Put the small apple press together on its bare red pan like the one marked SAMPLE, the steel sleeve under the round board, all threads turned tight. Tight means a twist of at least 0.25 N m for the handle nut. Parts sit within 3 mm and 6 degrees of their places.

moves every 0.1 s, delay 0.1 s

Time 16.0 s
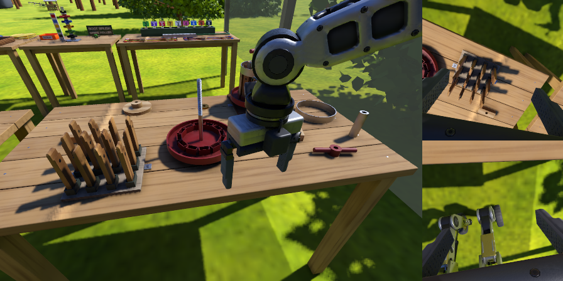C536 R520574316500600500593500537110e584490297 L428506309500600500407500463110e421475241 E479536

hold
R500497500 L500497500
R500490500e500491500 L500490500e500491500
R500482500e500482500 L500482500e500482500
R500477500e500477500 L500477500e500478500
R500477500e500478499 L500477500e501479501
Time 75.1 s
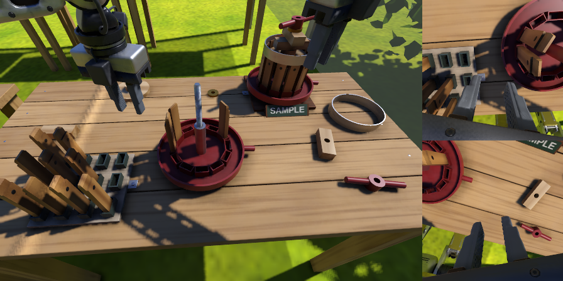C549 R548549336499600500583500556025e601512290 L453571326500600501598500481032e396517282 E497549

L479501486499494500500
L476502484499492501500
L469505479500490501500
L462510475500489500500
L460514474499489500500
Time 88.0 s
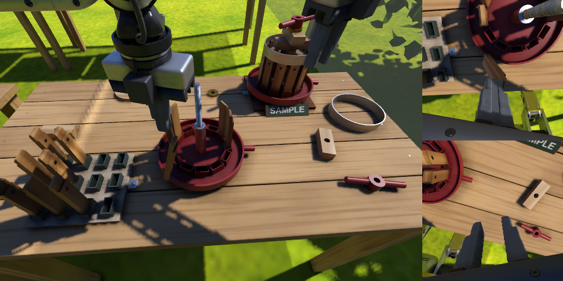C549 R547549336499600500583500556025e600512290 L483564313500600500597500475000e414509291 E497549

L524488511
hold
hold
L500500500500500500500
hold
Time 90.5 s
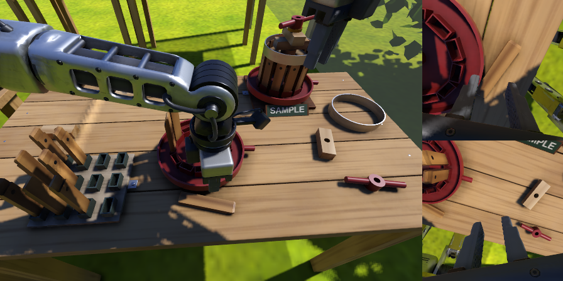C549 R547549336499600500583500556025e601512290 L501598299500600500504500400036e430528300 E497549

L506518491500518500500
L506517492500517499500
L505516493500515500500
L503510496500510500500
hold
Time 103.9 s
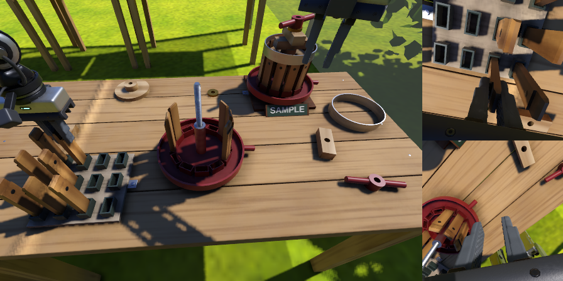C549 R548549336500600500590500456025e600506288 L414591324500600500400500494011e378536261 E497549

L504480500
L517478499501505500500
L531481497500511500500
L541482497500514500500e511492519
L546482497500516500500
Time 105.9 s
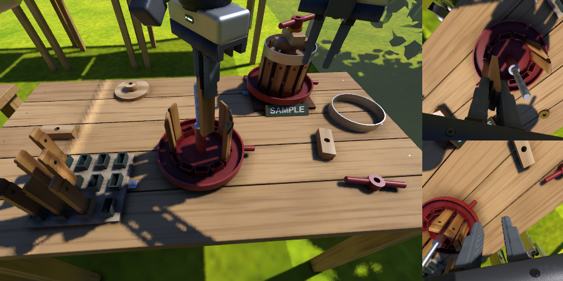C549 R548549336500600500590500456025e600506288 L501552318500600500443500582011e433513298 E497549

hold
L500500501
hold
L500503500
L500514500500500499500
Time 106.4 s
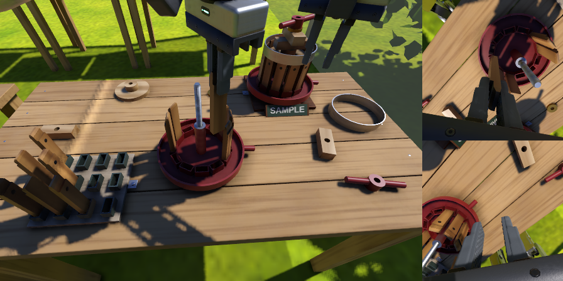C549 R548549336500600500590500456025e600507288 L502551318500600500444500583011e435513299 E497549

L500527500500499499500
L500539500
L500545500
L500546500
L499543500
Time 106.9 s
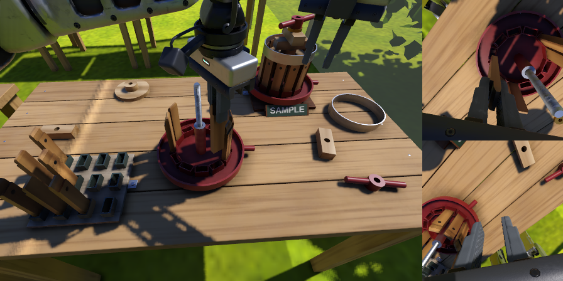C549 R548549336500600500590500456025e600507288 L502574318501600500443501582011e433524300 E497549

L499533500
L500522500
L501515500
L500514499
L500514501
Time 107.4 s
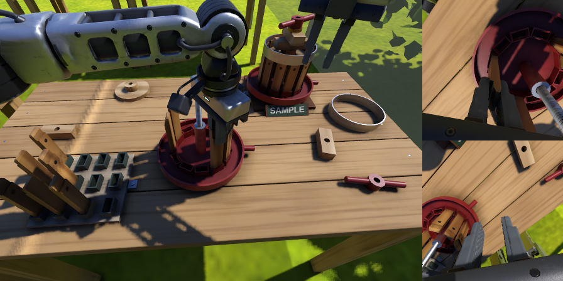C549 R548549336500600500590500456025e600506288 L502585318501600500444501583011e432531300 E497549

L500512501
L500507501
hold
hold
L500504500500500500514
hold
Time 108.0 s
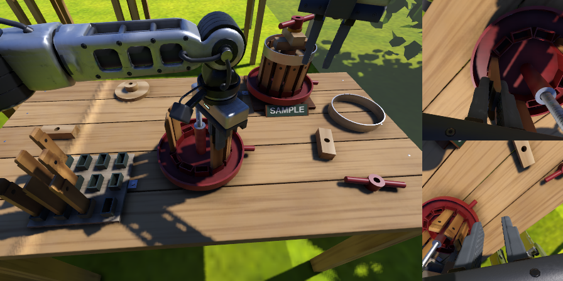C549 R548549336500600500590500456025e600507289 L502587318501600499443501582019e432532300 E497549

hold
hold
L500497500
L500484501
L498472500
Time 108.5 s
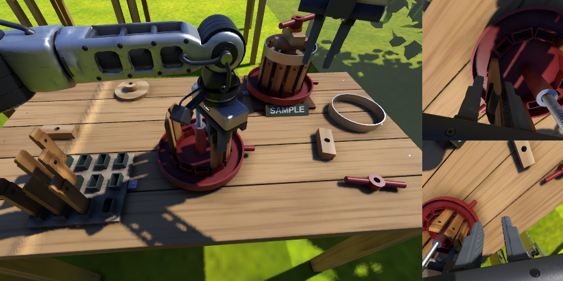C549 R548549336500600500590500456025e600506288 L502587318501600499443501582025e432531300 E497549

L489472494500496500500
L477481488500491500500
L465491482500487500500
L458497478500485500500
L454500479500483500500e454498482
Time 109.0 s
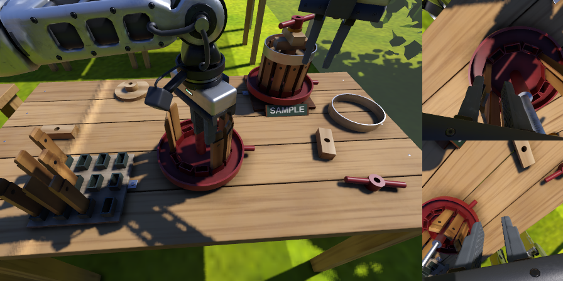C549 R548549336500600500590500456025e600507288 L489576311501600500430501572025e418527296 E497549

L452500482499482500507e452497477
L450500488499482501500
L450501494499482501500
L456500500500484500500
L464500504500487500500
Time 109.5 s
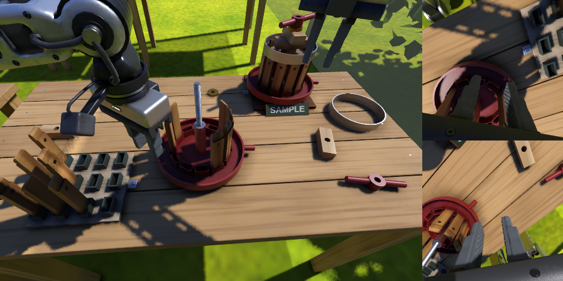C549 R548549336500600500590500456025e600506288 L463576306501600500411501545032e394526282 E497549

L473500505499491501500
L478501505499493501500
L472501507500490501500
L461501508500486500500
L453501506500484500500
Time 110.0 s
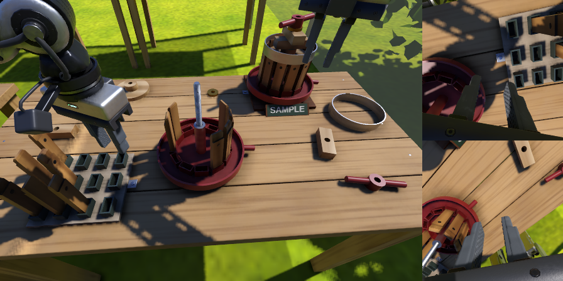C549 R548549336500600500590500456025e600506288 L449576308500600500404500529032e385528272 E497549

L450501504500484501500e477499466
L449502501500484501500
L450503498500484500500
L455503496500487500500
L463502496500490501500
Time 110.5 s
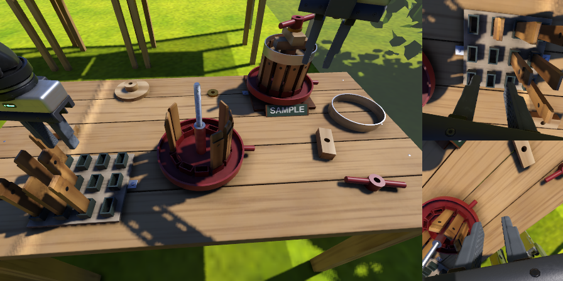C549 R548549336500600500590500456025e600507288 L420578309501600500400501498032e374529253 E497549

L479501498
hold
L500500500500500500500
hold
L500502500
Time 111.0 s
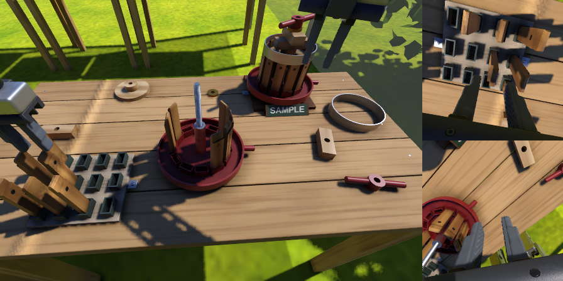C549 R548549336500600500590500456025e600506288 L415578308500600500400500493032e373529249 E497549

L500513500
L500524500
L500529499500499500500
L500527500
L500518500
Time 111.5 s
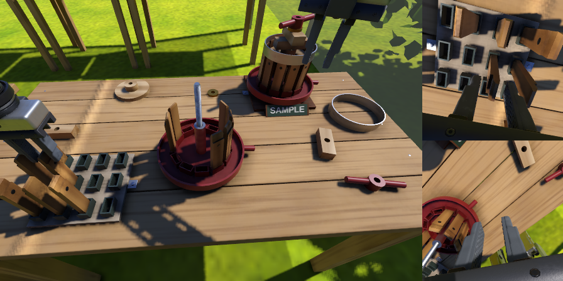C549 R548549336500600500590500456025e600506288 L415590308500600500400500492032e373532249 E497549

L500507500
L500502500
hold
hold
L500499500500500500468
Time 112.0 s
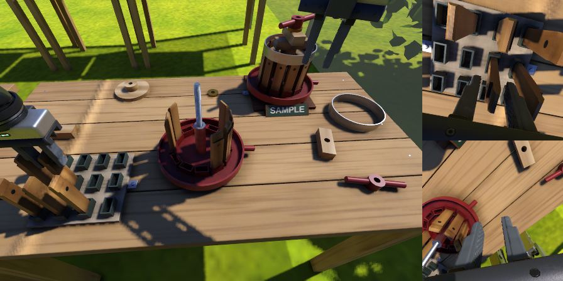C549 R548549336500600500590500456025e600506288 L415592308500600500400500493032e373533249 E497549

hold
hold
hold
L500498500
L501489500
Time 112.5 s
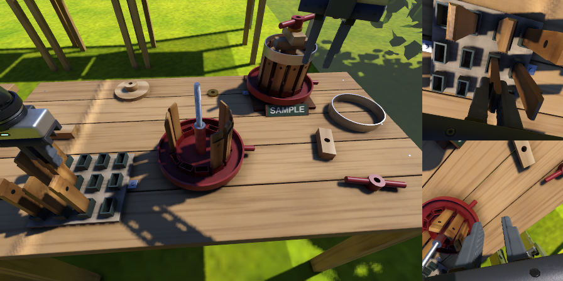C549 R548549336500600500590500456025e600506288 L415591308500600500400500493011e373533249 E497549

L502479501
L508473504500494500500
Re500500500 L515471509500488500500e506489517
L520468512500485500500
L522466513500483500500
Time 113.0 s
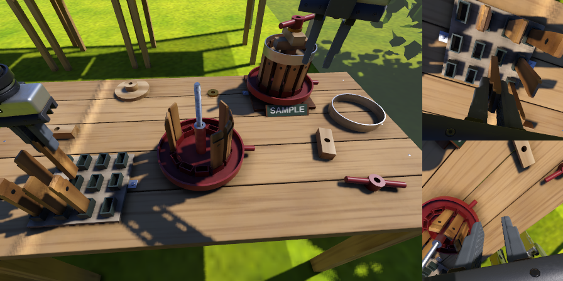C549 R548549336500600500590500456025e600506288 L420577311500600500402500478011e375528255 E497549

L523466513500482500500
L523466513500482500500
L523468514500482500500
L523472515500482500500
L523476517500482500500
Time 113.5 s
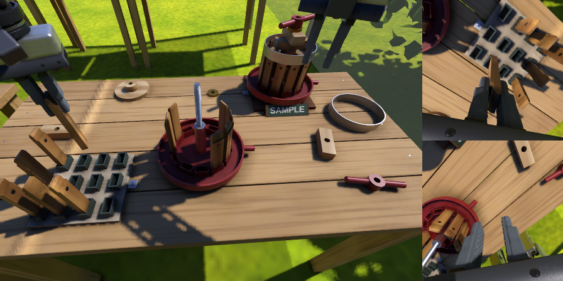C549 R548549336500600500590500456025e600506288 L433559319500600500415500447011e383522269 E497549

L523480520500483500500
L524484524500483500500
L525487527500483500500
L522493525501485500500
L518497521501488500500
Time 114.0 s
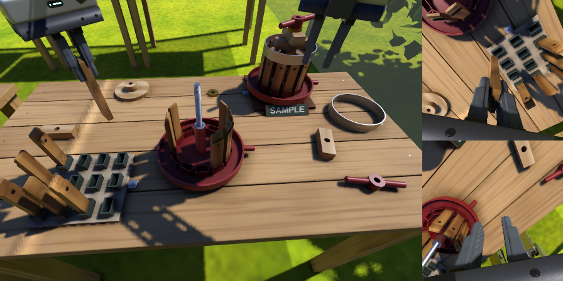C549 R548549336500600500590500456025e600506288 L446551332500600500437500422011e396516282 E497549

L515499518501490500500e518492512
L516500518500490500500e518494511
L522500520500487500500
L528500523500484500500
L533500523501483500500
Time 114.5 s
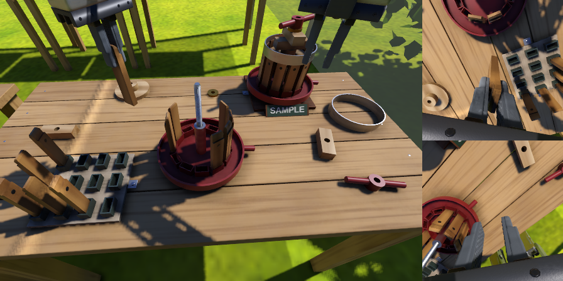C549 R548549336500600500590500456025e600506288 L456551342500600499456499410011e410513290 E497549

L536500520501483500500
L538500515501482500500
L539500511500482500500
L541500508500482500500
L542500506501483500500
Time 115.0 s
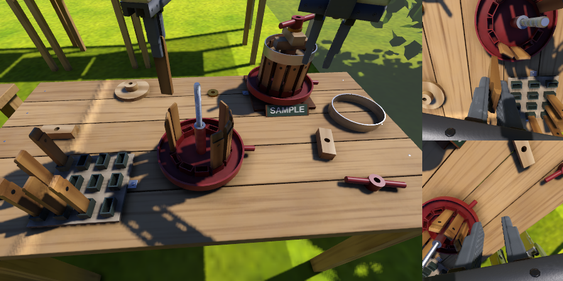C549 R548549336500600500590500456025e600506288 L479551350500600499491499400011e431512297 E497549

L539500505501484500500
L533500504500486499500
L520500503500492499500
hold
hold
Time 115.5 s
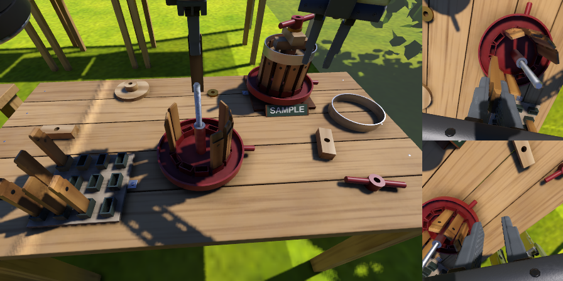C549 R548549336500600500590500456025e600506288 L490551352500600500507500400011e445512299 E497549

hold
L500513500
L499528499
L498540500
L499545500
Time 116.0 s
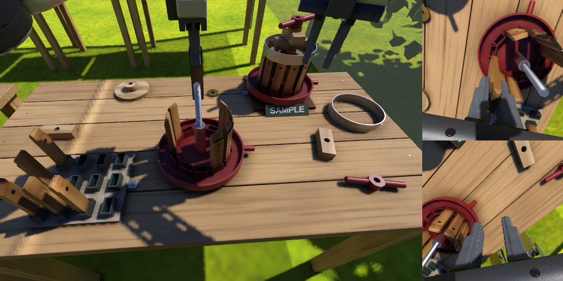C549 R548549336500600500590500456025e600507288 L490564352500600500507500400011e441517300 E497549

L501546500
L500543500
L500533500
L500522500
L500515500
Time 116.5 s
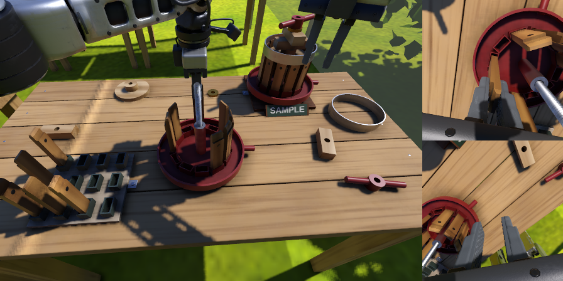C549 R548549336500600500590500456025e600507288 L490582352500600500507500400011e439527301 E497549

L500513500
L500512500
L500512500
L500508500
hold
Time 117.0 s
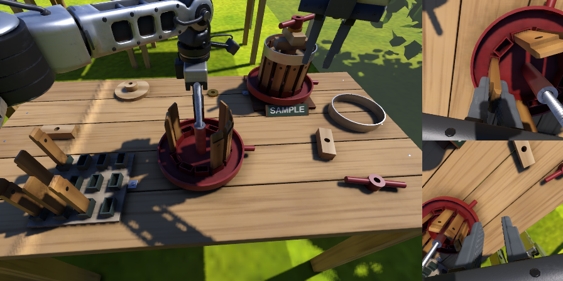C549 R548549336500600500590500456025e600507288 L490587352500600500507500400011e439530301 E497549

hold
L500500500500500500514
hold
hold
hold
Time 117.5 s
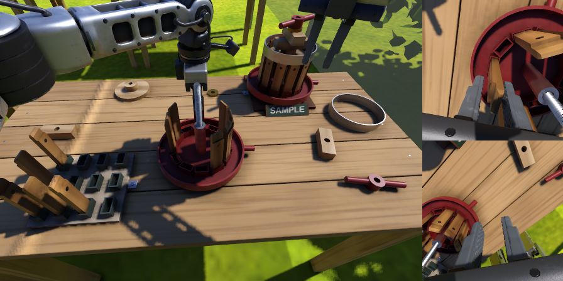C549 R548549336500600500590500456025e600507288 L490588352500600500507500400025e439530301 E497549

L500492500
L500477500
L496468497500497500500
L489471491500493500500
L480478485500488500500
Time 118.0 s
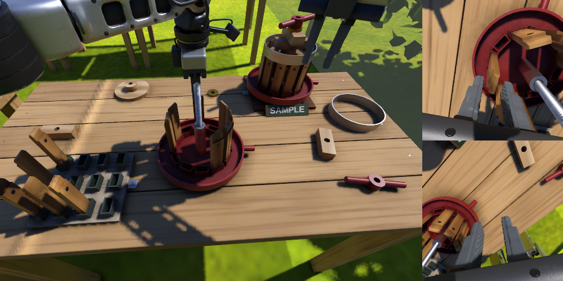C549 R548549336500600500590500456025e600507288 L487575349500600500514500401025e436524301 E497549

L474484480500484500500
L472487477500482500500
L472487477500482500500
L472488477499482500507
L473490478499482500500e469491486
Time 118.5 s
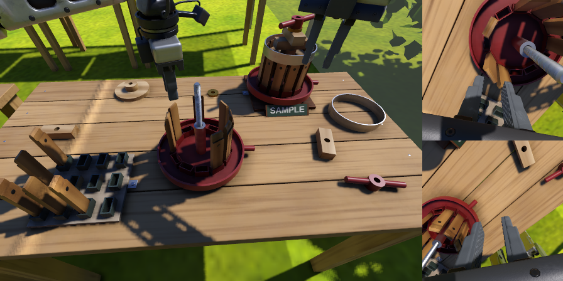C549 R548549336500600500590500456025e600507288 L472568337500600500545500411032e416520295 E497549

L473493478499482500500
L471495477499483500500
L474497480499486500500
L482498486500490501500
L485499488500491501500
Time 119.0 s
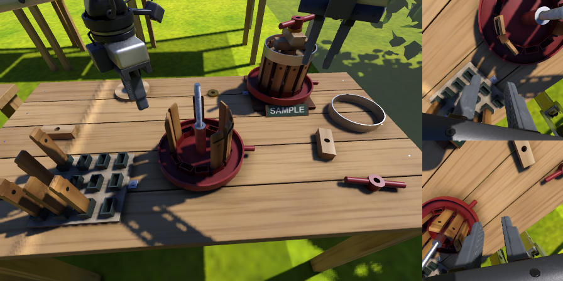C549 R548549336500600500590500456025e600507289 L460567328500600500566500425032e402518286 E497549

L479500484500488500500
L472500479500484500500
L470500476499483500500
L475500479499485500500
L483500486500490500500
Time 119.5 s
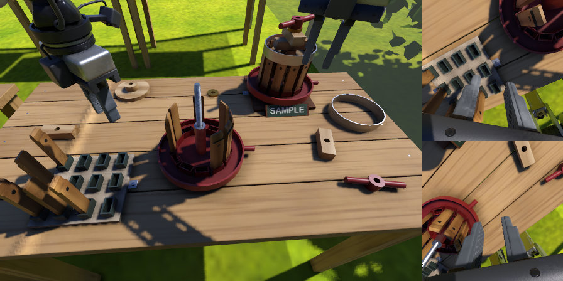C549 R548549336500600500590500456025e600507289 L447567317500600500583500445032e389519275 E497549

L484501488500491500500
L478503483499488500500
L474505478499485500500
L473507478500483500500
L474509479500483500500
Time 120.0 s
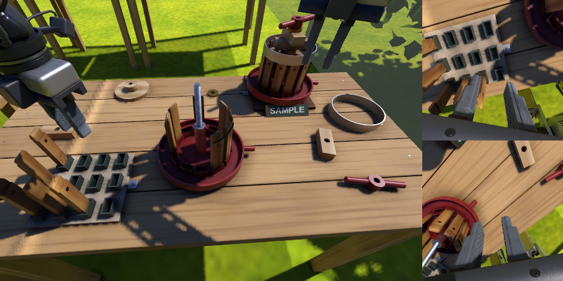C549 R548549336500600500590500456025e600507288 L434569306501600501595500470032e379522262 E497549

L473512479499482500500
L472515478499482501500
L471516478500482501500
L473514478500484500500
L475513480500487500500
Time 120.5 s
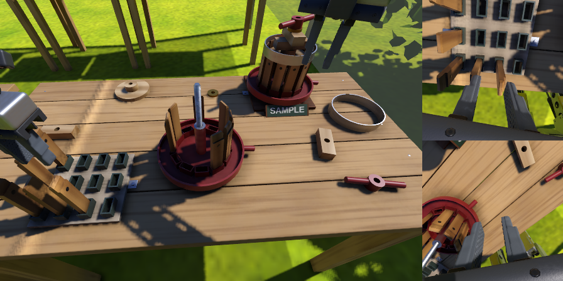C549 R548549336500600500590500456025e600507288 L419577294500600500600500501032e371527243 E497549

L481510485500492500500
hold
L498501499499499500500
hold
L500500500
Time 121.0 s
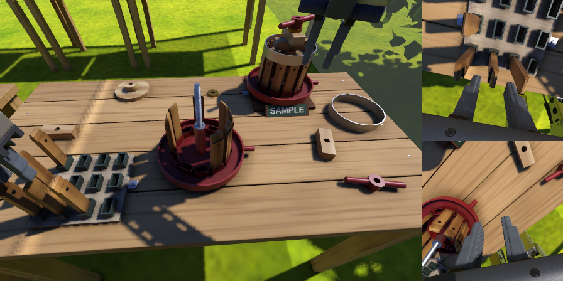C549 R548549336500600500590500456025e600507288 L416578292500600500600500507032e370529236 E497549

L500507500
L501519500500499500500
L500527500
L500529500
L500523500
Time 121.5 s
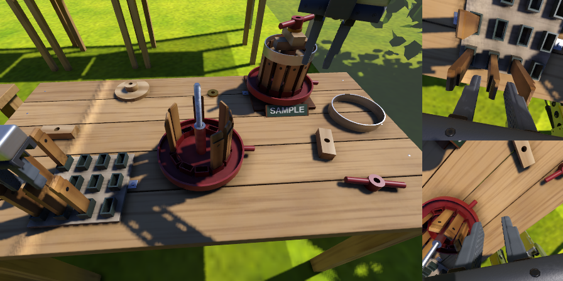C549 R548549336500600500590500456025e600507288 L416589292500600499600500508032e370531236 E497549

L500512500
hold
L500501500
L500500500501500500468
hold
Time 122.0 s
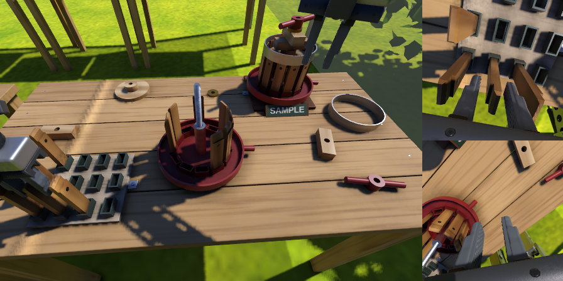C549 R548549336500600500590500456025e600507288 L416592292500600500600500508011e370531236 E497549

L500500500500500500500
hold
L500498500
L501488501
L502479505
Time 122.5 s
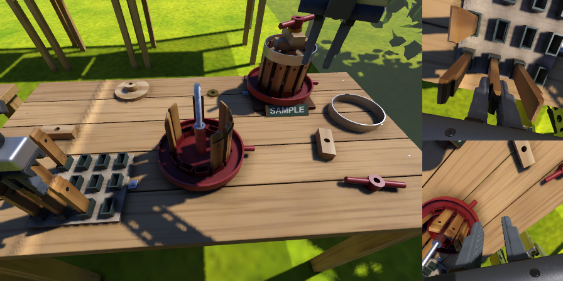C549 R548549336500600500590500456025e600507288 L416588292500600500600500508011e370531236 E497549

Re500501500 L506479520500497500500e504491522
L511483537500493500500
L515483546500491500500
L517481547500491500500
L520477543501491500500
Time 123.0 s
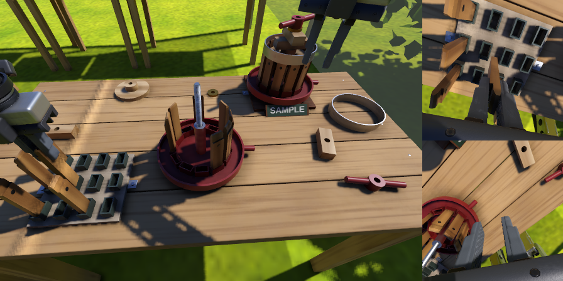C549 R548549336500600500590500456025e600507288 L422579310500600499598500519011e375525255 E497549

L522474536501492500500
L518478524501494500500
L514484514500496500500
L516482511500496500500
L523477512500494500500
